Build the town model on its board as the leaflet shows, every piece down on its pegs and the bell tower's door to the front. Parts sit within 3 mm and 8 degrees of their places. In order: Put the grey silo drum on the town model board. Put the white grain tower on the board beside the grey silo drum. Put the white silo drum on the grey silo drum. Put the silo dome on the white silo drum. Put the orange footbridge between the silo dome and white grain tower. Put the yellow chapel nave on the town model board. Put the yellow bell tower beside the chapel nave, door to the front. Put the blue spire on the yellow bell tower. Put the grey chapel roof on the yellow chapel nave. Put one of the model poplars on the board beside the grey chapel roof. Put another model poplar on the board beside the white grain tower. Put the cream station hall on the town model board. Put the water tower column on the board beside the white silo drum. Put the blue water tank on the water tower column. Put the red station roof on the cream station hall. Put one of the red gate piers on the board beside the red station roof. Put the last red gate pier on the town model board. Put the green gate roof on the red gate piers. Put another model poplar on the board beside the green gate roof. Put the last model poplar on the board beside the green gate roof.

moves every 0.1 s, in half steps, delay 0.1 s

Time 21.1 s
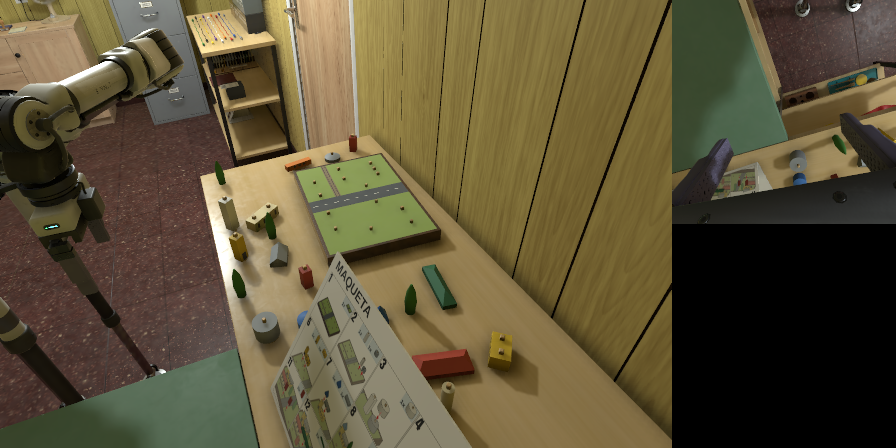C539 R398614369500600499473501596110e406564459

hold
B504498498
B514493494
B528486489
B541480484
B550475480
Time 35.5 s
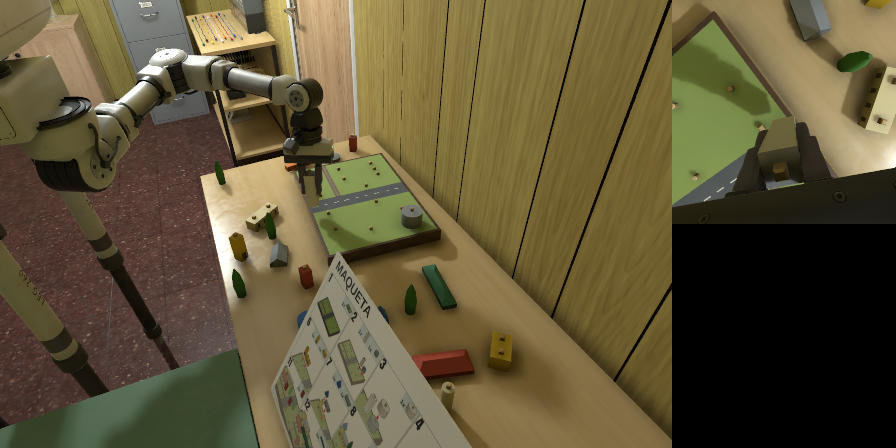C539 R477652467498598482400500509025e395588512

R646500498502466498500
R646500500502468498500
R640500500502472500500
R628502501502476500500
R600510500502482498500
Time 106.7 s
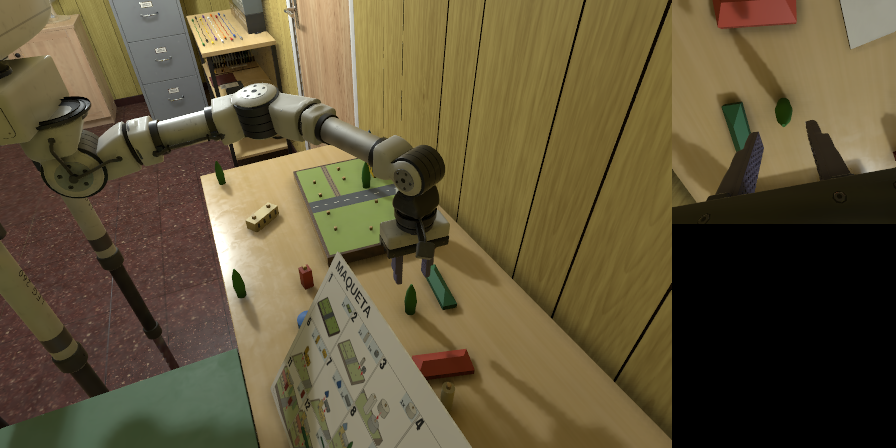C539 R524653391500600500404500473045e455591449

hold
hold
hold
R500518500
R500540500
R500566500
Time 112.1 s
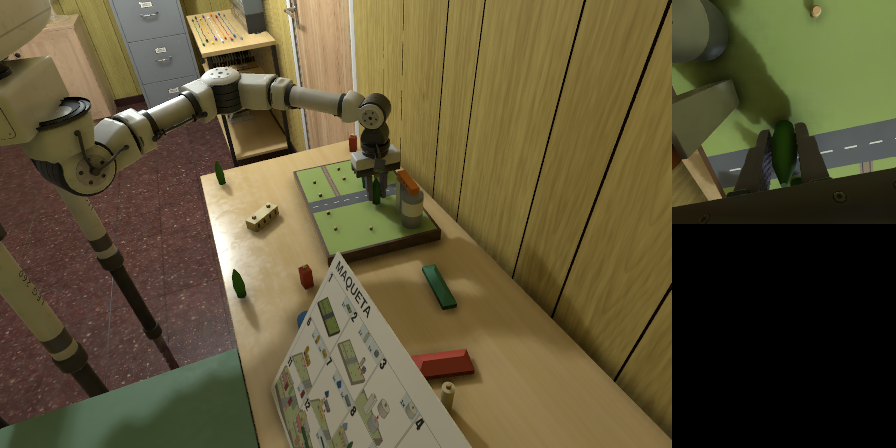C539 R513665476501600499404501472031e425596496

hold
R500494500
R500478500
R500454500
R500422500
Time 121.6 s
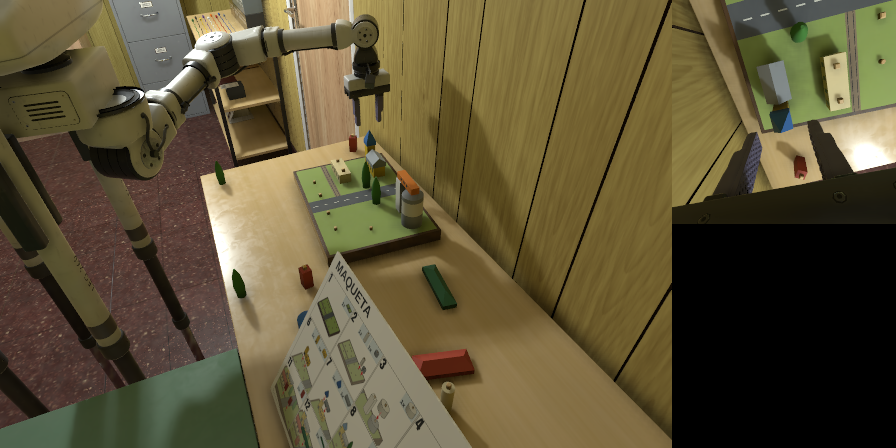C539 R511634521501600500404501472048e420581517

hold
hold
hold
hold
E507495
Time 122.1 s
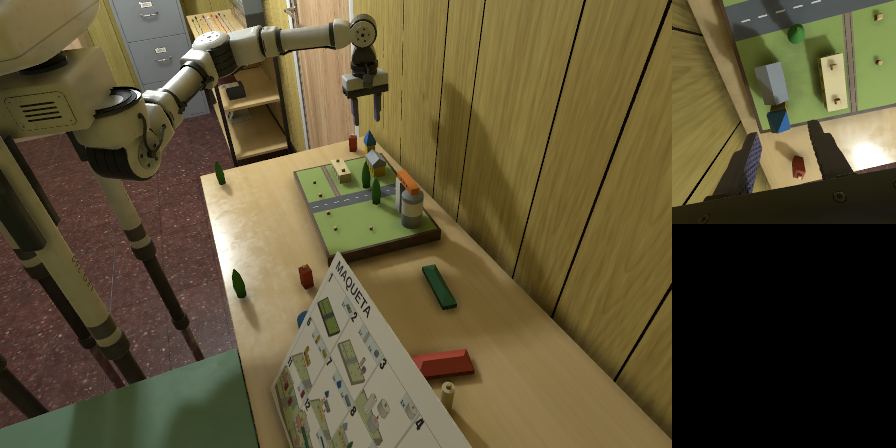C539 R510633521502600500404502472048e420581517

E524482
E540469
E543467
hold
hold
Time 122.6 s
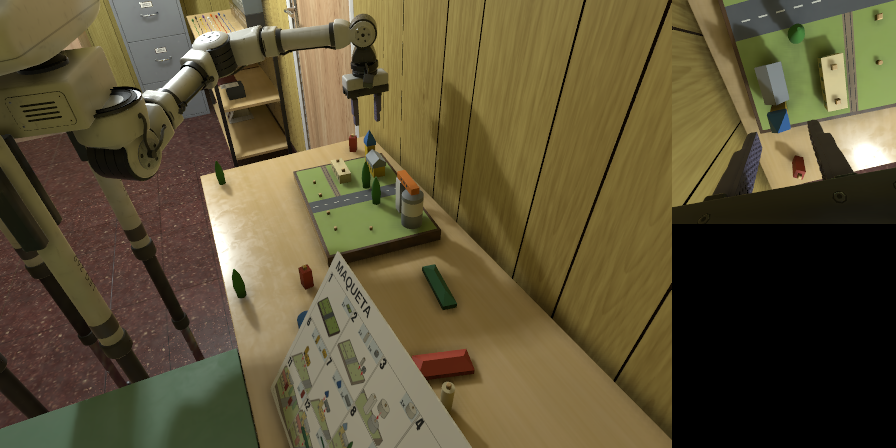C539 R510634521502600500404502472048e420581517

hold
hold
hold
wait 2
R498502480500500500492
R495504455
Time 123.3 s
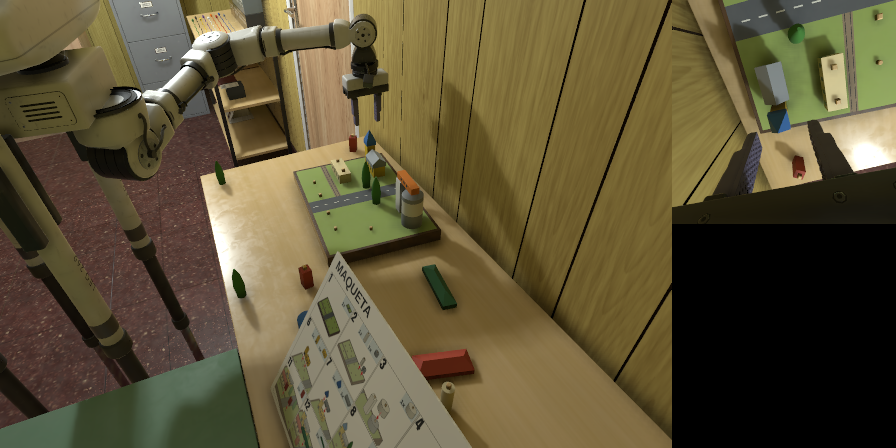C539 R510634520502600500404501472048e420581517

R494508421500502500500
R491510394500504500500
R491512376500506500500
R494512370500506500500
R496514367
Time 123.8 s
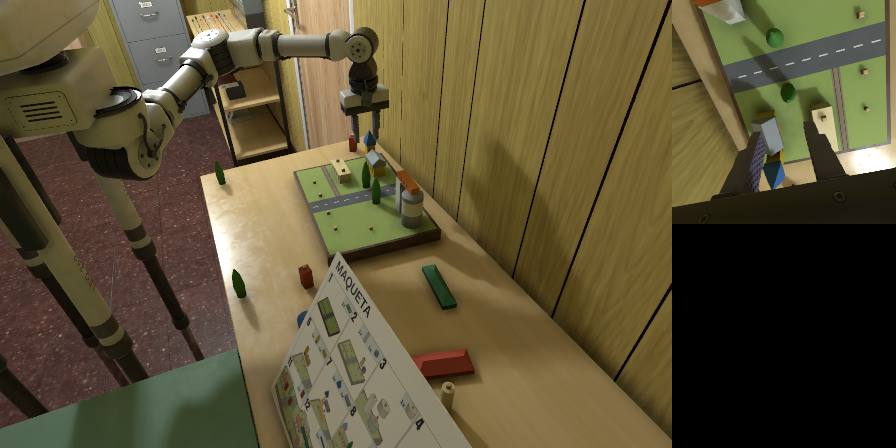C539 R509636496502600500403502475040e420580517

R498514367500506500500
R498514367500506500500
R500512367500506502500
R504512368498506502500
R506512368498508500500
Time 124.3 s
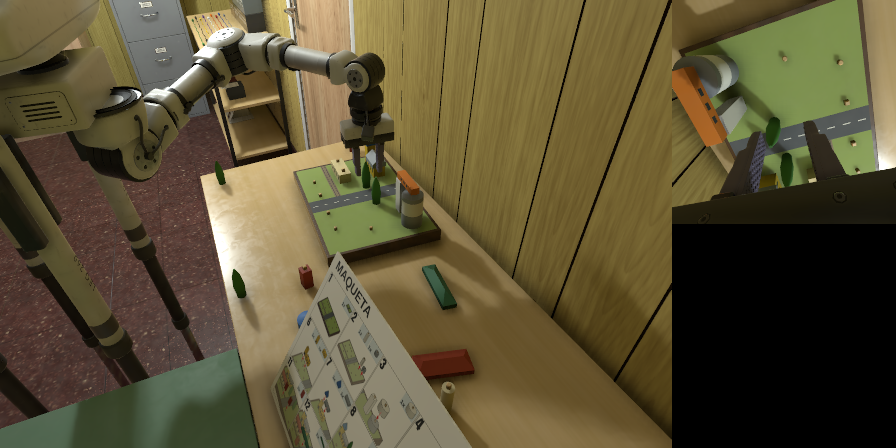C539 R509639462501600501402501479040e431579512

R508514368498508500500
R510512368500506500500
R512512367500506500500
R514512367500508500500
R516514369500508500500
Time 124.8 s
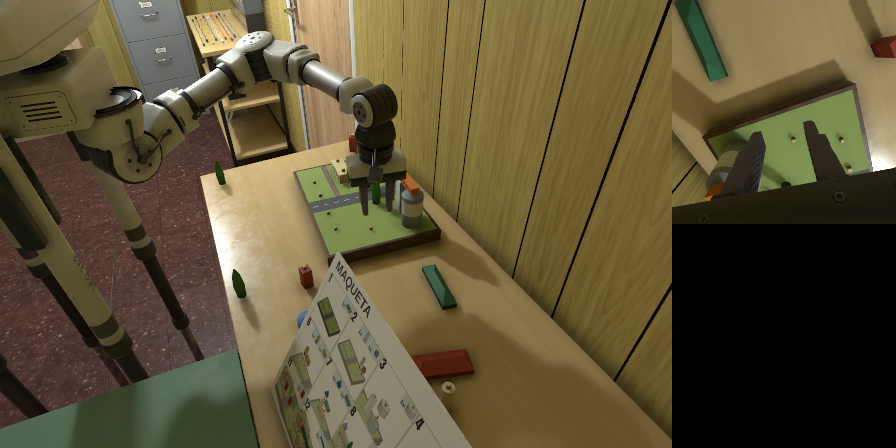C539 R511643427501600500401501485040e450579497

R520514369500506500500
R522512370498506498500
R522512368498508498500
R524512368498508500500
R526512368500506500500
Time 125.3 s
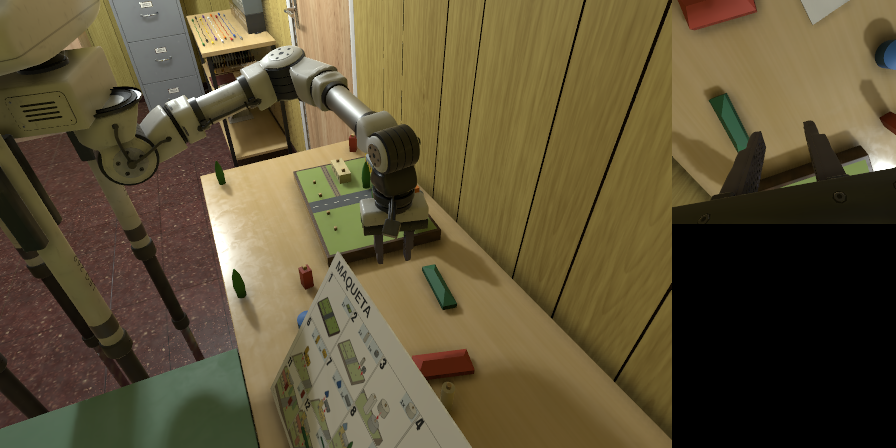C539 R517646393501600500400501492040e468581473

R530512371500506500500
R532512371500506498500
R536512373500506498500
R538514374
R537514380498504500500
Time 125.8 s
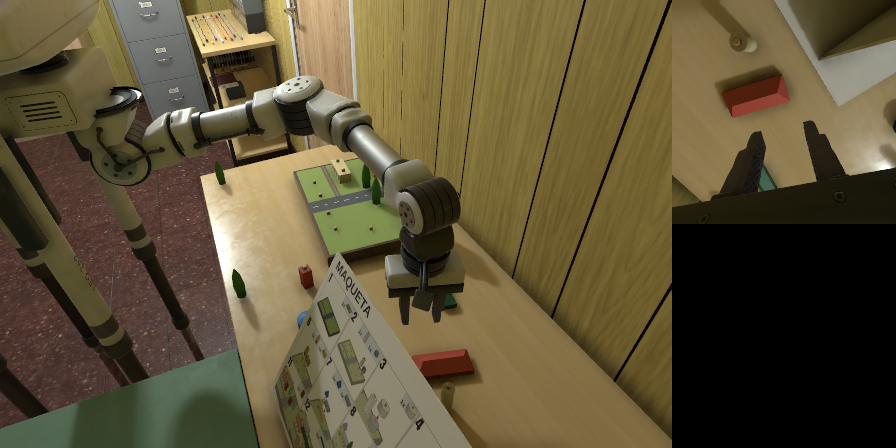C539 R526649357501600501400501497040e478587433

R536518390498504500500
R528522423
R518526456500502498500
R510518485
hold
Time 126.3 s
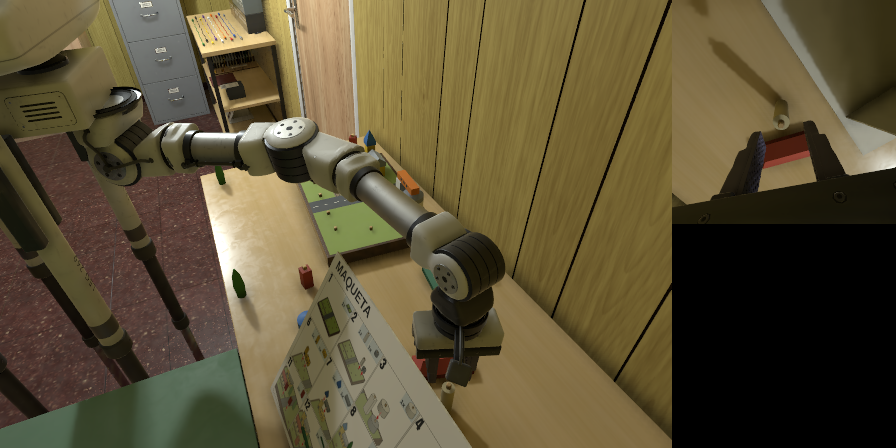C539 R531654339500600500400500499040e475593411

R502500500
hold
R502502500
R502516500
R502532502498500498500
R502554502
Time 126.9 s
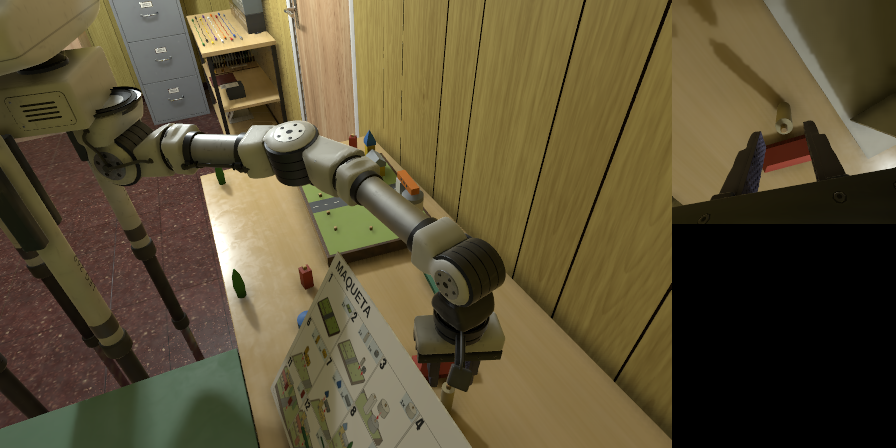C539 R532657339501600500400501499040e475594410

R502566502
R500562500
R500546500500500500460
R500524500
hold
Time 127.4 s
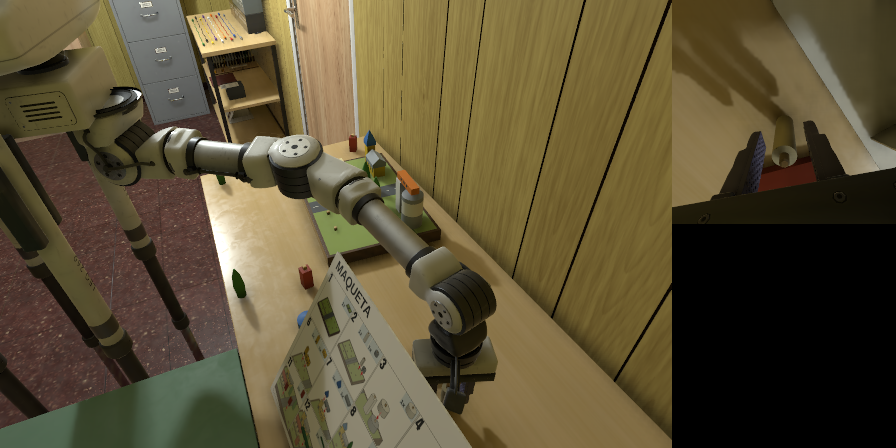C539 R532671340502600500400502499033e475601410

hold
hold
hold
R500496500
R500480502
R497460512
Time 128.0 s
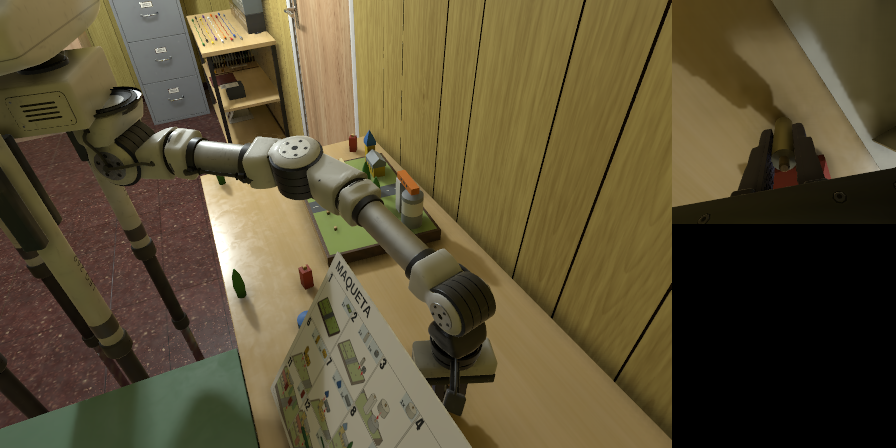C539 R532669340502600499400502499018e476600410

R491450541500502500500
R485454577500504502500
R478468610500506502500
R472480630500508502500
R469488637500510502500
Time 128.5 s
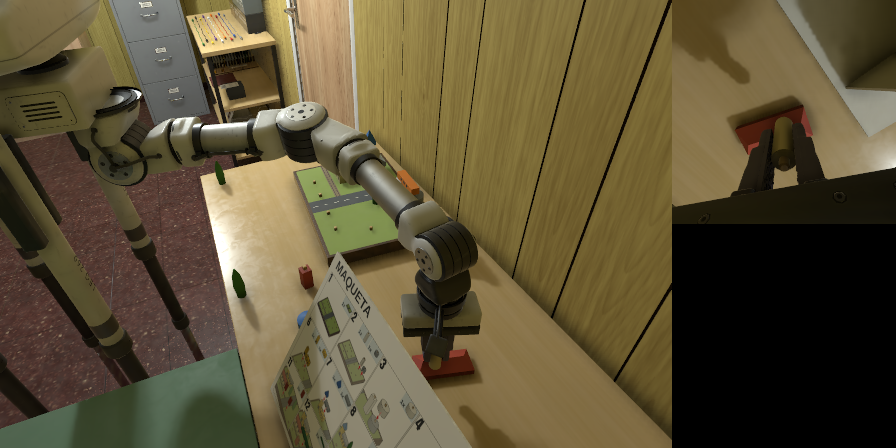C539 R528660357502600499400502502018e478594428

R469492639500510502500
R469492639502510502500
R469492639502510502500
R471492639502510502500
R471492639500512502500
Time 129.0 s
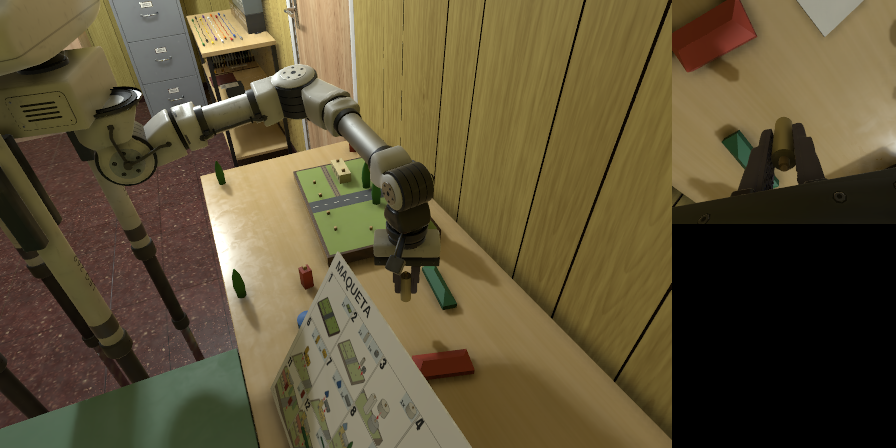C539 R520658392502600499401502511018e473588465

R471492639500512502500
R469492639502510502500
R469492637502508502500
R471492635500508502500
R472494628500508500500
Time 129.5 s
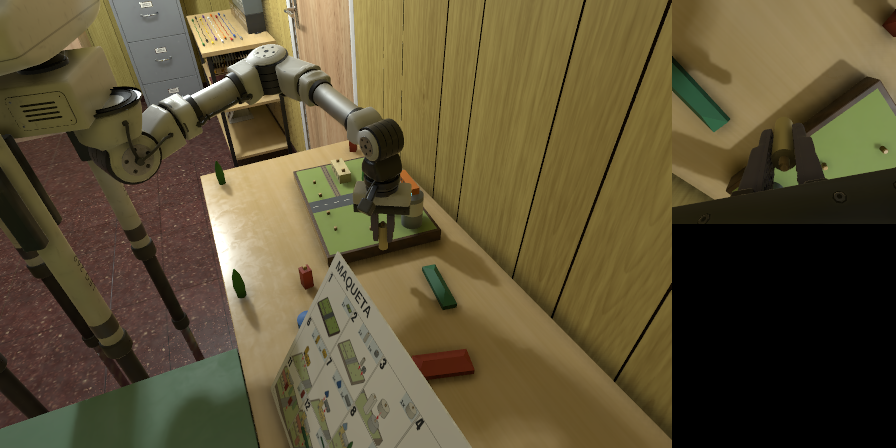C539 R512655431501600499402501521018e452585497

R476498610500506500500
R483510574
R491522539
R496518516
hold
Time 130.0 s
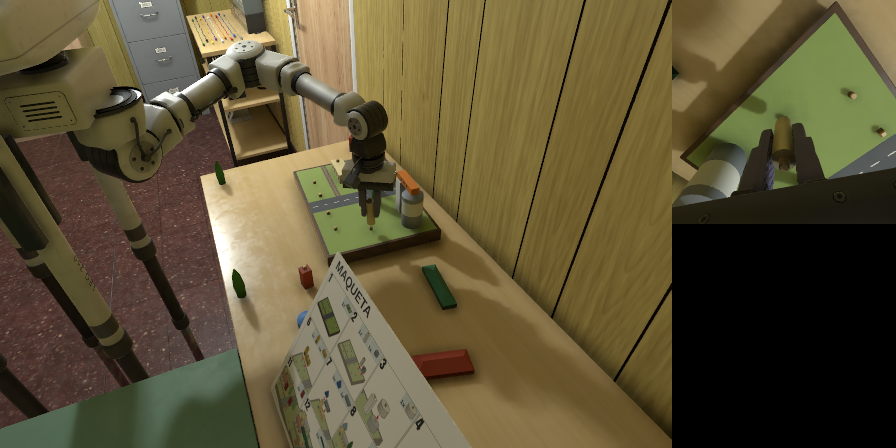C539 R508658448501600499403501523018e440586507

R500500500
hold
hold
hold
R502506500502502500500
R502512500502502502500
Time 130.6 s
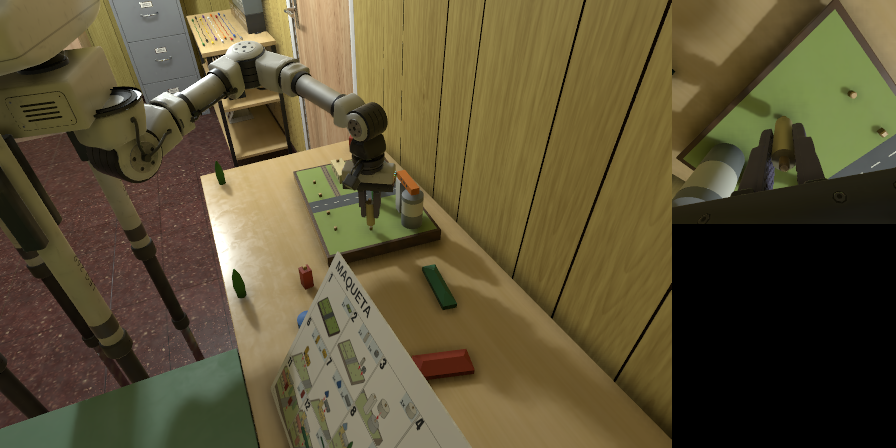C539 R508658448501600499403501523018e440586507

R502514500
R500512500
R500512500
R500512500
R500514500
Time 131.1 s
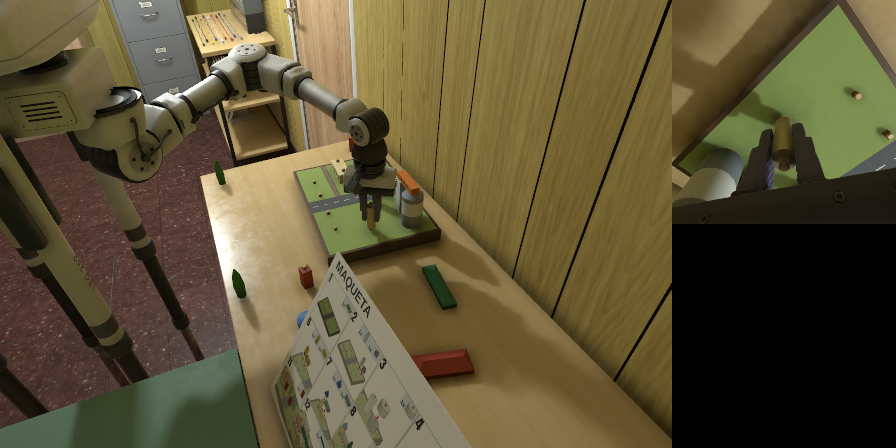C539 R508661448500600500403500524018e442587506

R500518500
hold
hold
R500504500500500500515
hold
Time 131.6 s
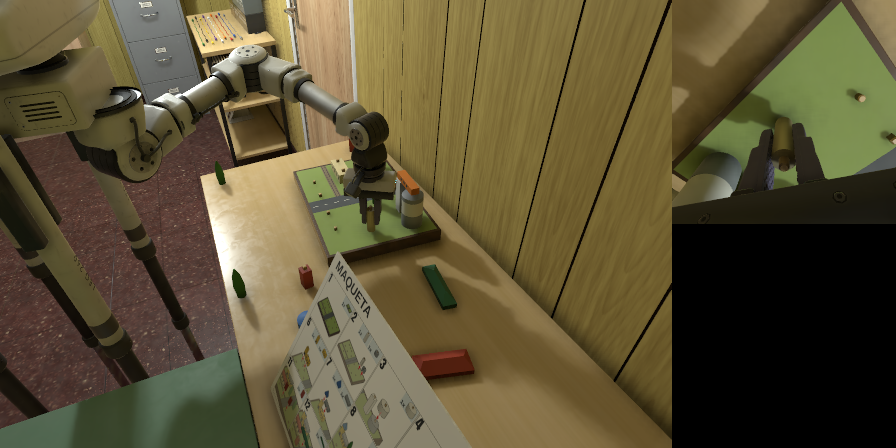C539 R508663448500600500403500524018e442588507

hold
hold
hold
hold
R500488500
R500468500
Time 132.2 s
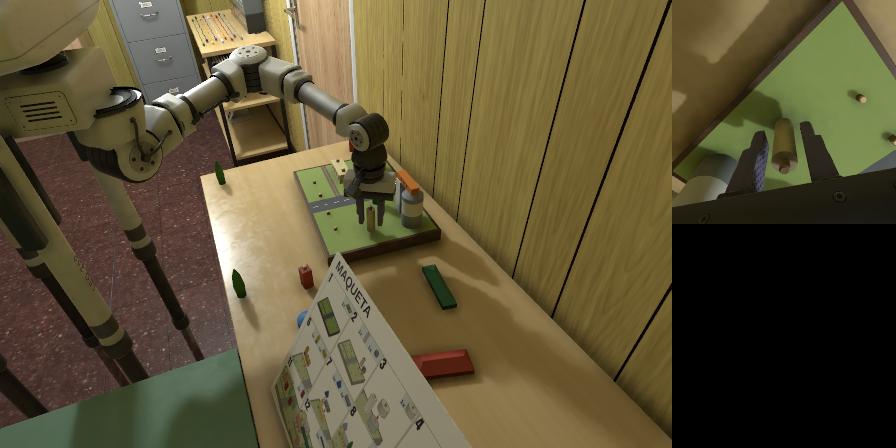C539 R508663448500600500403500524033e442588507

R497444494
R490428483500506500500
R475434459500512500528
R457458426500518500500
R444488398500522500500
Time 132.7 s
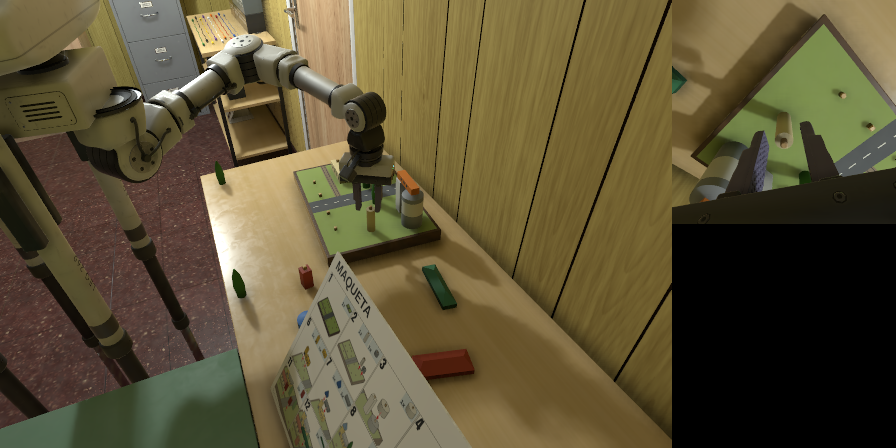C539 R506650444501600500404501528033e441581506

R438510385500526500500
R436526383500530500500e551514460
R436532385500532500500
R436536385500530502500
R436536383498530502500
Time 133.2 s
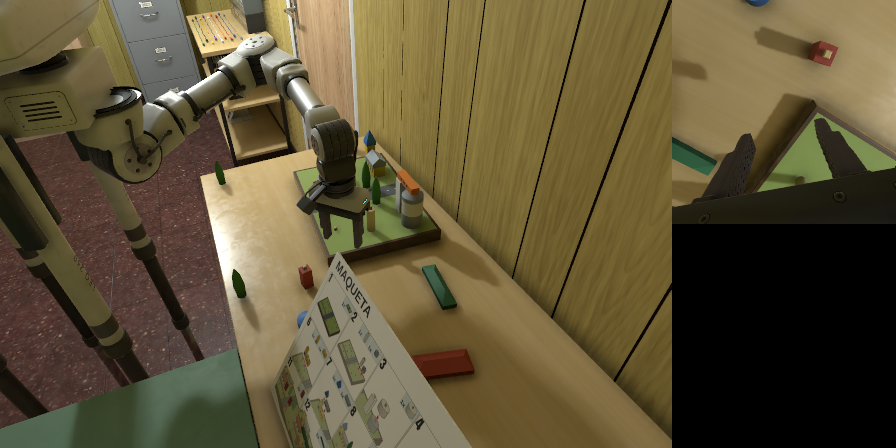C539 R490652416501600501413501550061e452581496

R438538385498528500500
R439538392500524500500
R450538411500518500500
R467536442498512500500
R485528472
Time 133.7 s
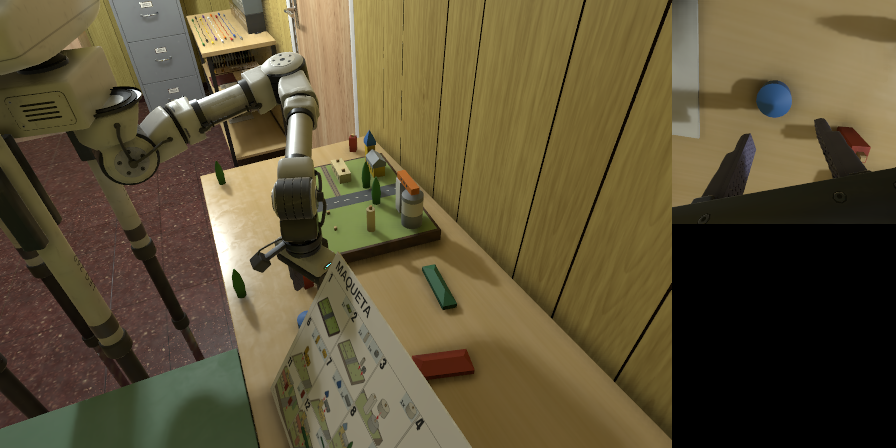C539 R474663386501600500428500569061e469587474

R493514489
R499504496500500500500
R500500500
hold
hold
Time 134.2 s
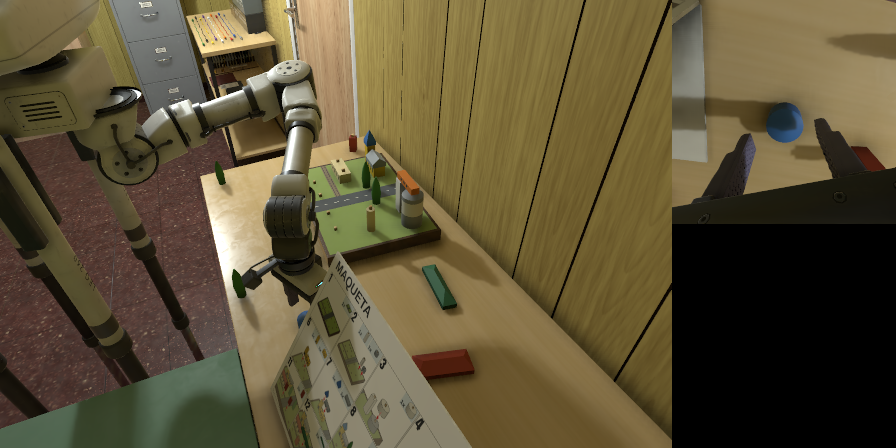C539 R473666384501600500429501570061e470588472

hold
R502498500
hold
hold
hold
R498520500
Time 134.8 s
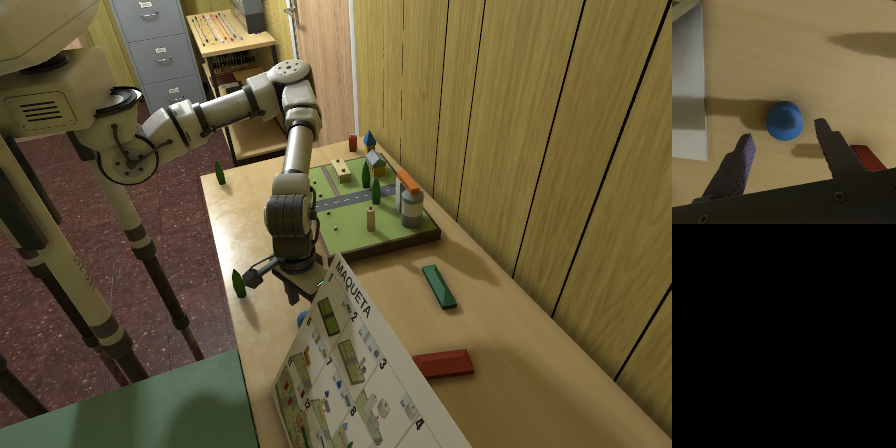C539 R473666384501600500429501570061e470588472

R498540502
R498552502
R500546500498500500460
R500530498498500500460
R500510500500500500460
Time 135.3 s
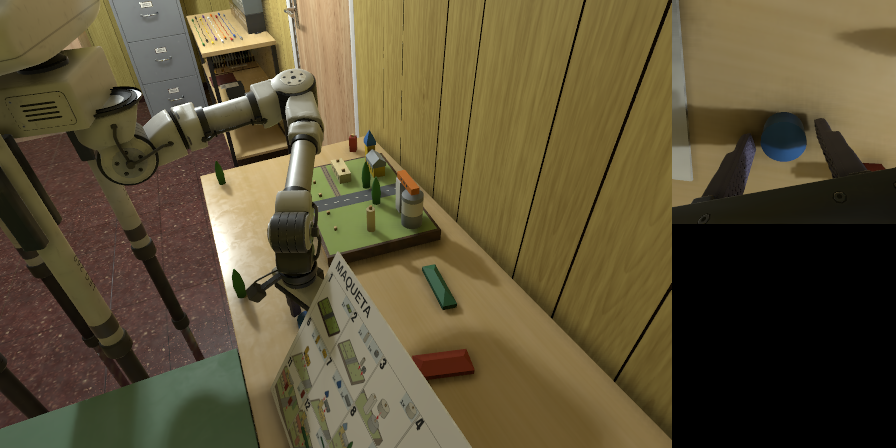C539 R473675384501600499429501570061e471593472

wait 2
R500500500500500500460
R500500500500500500490
R500500500500500500490
R500496500500500500490
R500480502
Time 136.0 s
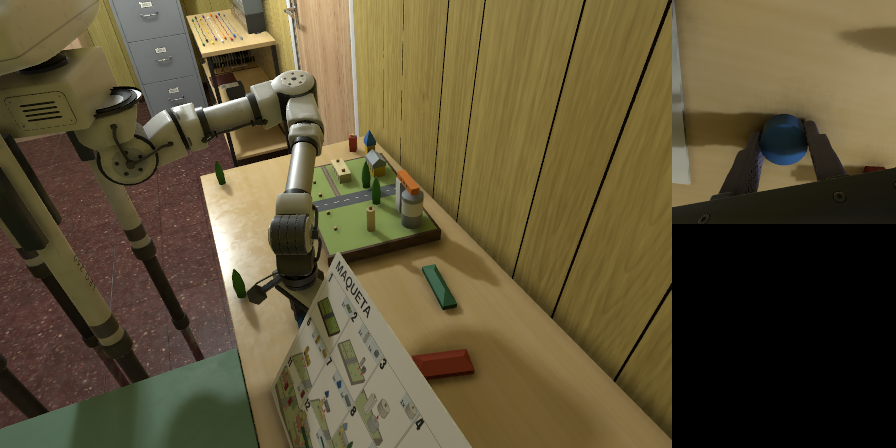C539 R473676384501600499429501570041e471593471

R503460508500502500500
R518444532500508500500
R535438561500514500500
R548442586500520502500
R556450602500524502500
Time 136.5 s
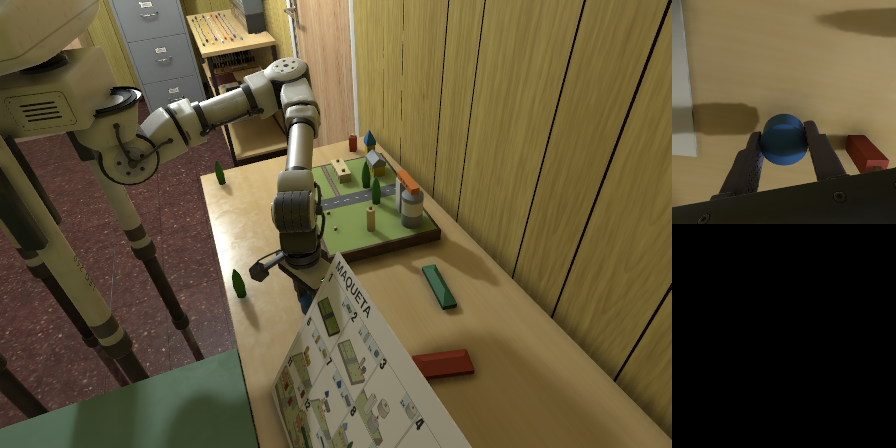C539 R477664393501600499434501575041e463586483

R563458611502526500500
R563460611502528500500e439492571
R563462611502530500500
R563462611500530500500
R563462613500528500500
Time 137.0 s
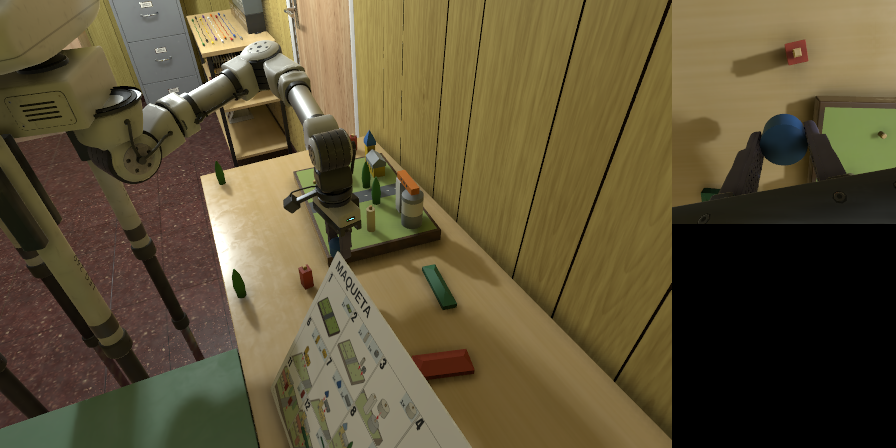C539 R492654418500600499452501587041e451583498

R561462610502526500500
R554466597502522498500
R545476580500516498500
R530496554
R516512530502504500500
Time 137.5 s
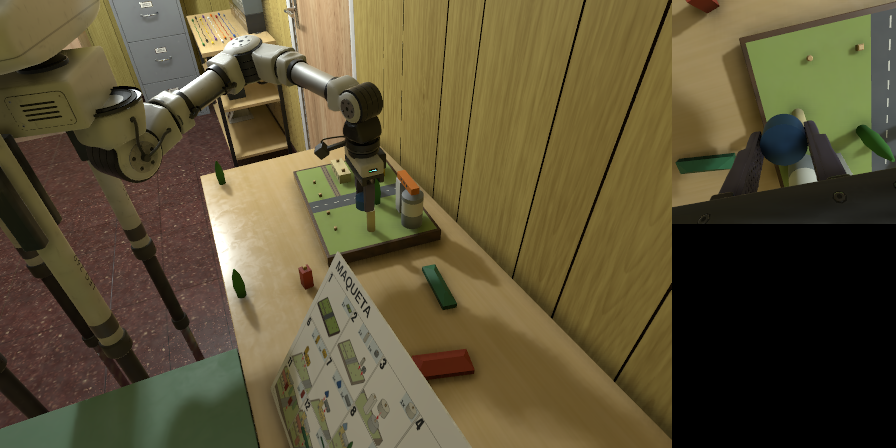C539 R506645444501600499471501596041e440582506

R507514511502502500500
hold
R500502498
hold
hold
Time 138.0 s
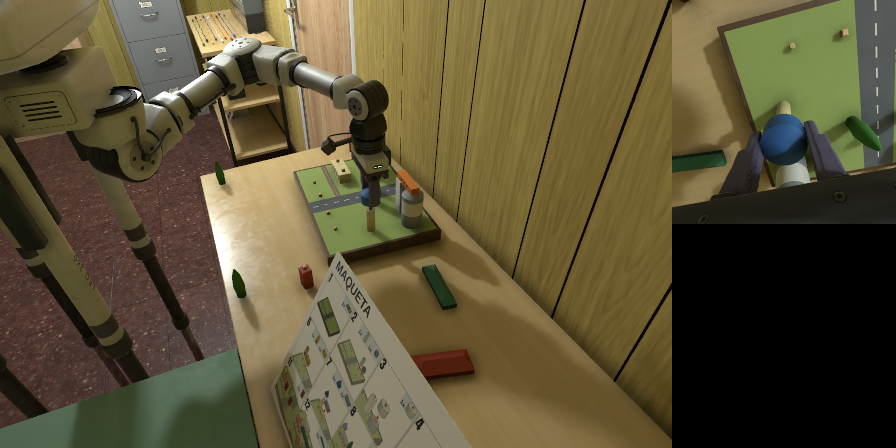C539 R508647448501600500472500596041e440584507

hold
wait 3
R498506500
R498514500
R500516500
R500512500
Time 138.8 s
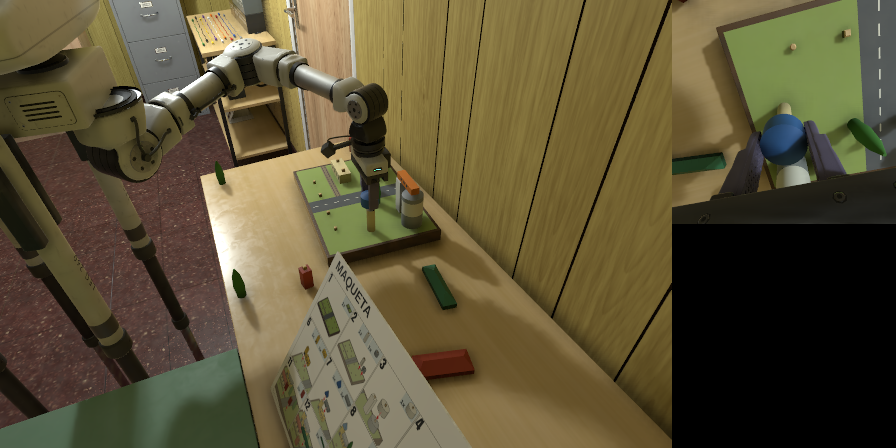C539 R508649448500600500472500596041e440584507

R500512500
R500512500
R500512500
R500512500
hold
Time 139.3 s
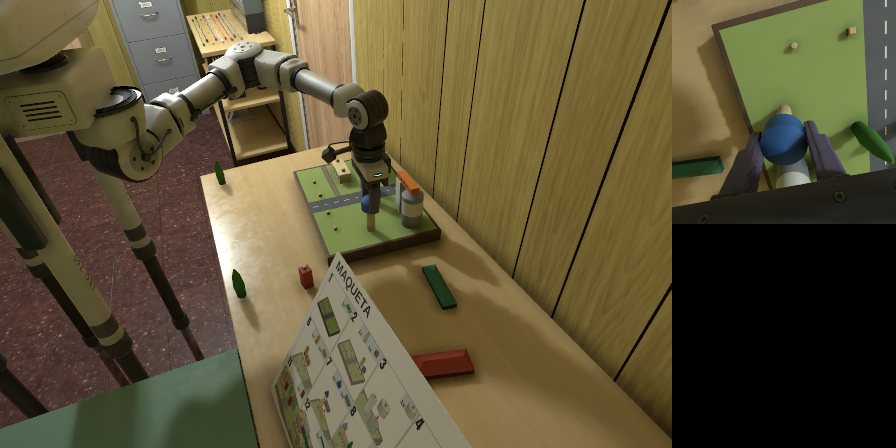C539 R508652448501600500472500596041e440586507

hold
R500504500500500500515
hold
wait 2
R500500500
hold
